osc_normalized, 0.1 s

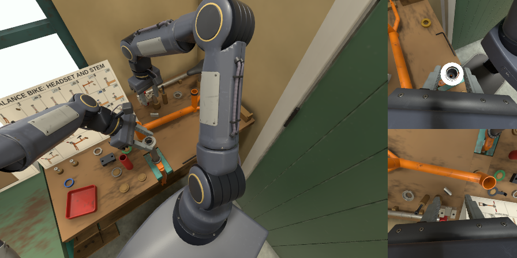R 471 -350 961, 0 0 -100, 4 100 0, 51. L 331 -207 963, -45 -42 -79, -68 73 0, 47. Base. Camera 17 -57 1512, 34 -43 -84, -78 -62 0

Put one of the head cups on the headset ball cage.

[0.000, 0.000, 0.000, 0.000, 0.000, 0.000, 0.08, 0.000, -0.001, -0.081, 0.000, 0.000, 0.000, 0.36, 0.000, 0.000, 0.000]
